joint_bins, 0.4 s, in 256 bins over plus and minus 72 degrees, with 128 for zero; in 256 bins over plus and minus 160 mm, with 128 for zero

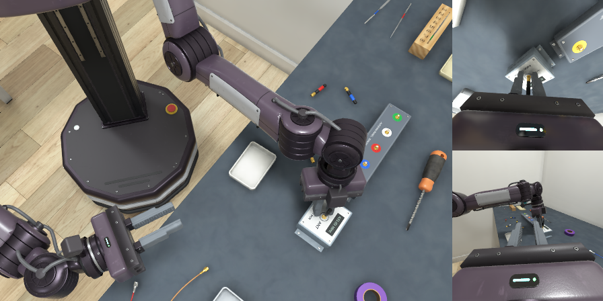R joints 69 6 -109 44 29 63 -98, 554 169 196, -25 97 0, 96 25 12, 24. L joints 28 5 31 77 26 -91 -65, 567 468 53, 28 -4 -96, 13 99 -1, 17. Torso joints 752. Camera 736 222 869, -38 9 -92, 22 97 0

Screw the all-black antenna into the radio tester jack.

128 128 128 128 128 128 128 56 129 137 92 119 185 136 189 40 128
